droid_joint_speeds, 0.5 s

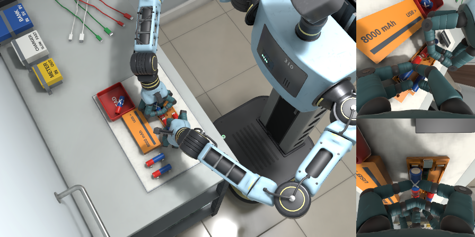R joints 86 57 -100 110 98 -60 -130, 442 -145 28, 1 38 -93, -100 2 -1, 8, tips 19 -12 107, 19 12 108, -19 4 106, -19 -4 106. L joints 75 27 -92 97 -86 44 -66, 441 -86 38, 0 -67 -75, -63 -58 52, 0, tips 1 0 132, 19 -13 106, -19 -12 106, -19 12 105. Torso joints 645. Base. Camera 683 388 1340, -20 -34 -92, -85 52 -1

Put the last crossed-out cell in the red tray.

[0.09, 0.07, 0.08, -0.06, 0.08, -0.12, 0.05, 1.00, 0.000, 0.000, 0.000, 0.000, 0.000, 0.000, 0.000, 0.000, 0.000, 0.000, 0.000, 0.000, 0.00, 0.00, 0.00, 0.00, 0.00, 0.00, 0.00, 1.00, 0.000, 0.000, 0.000, 0.000, 0.000, 0.000, 0.000, 0.000, 0.000, 0.000, 0.000, 0.000, 0.000, 0.000, 0.000, 0.000]
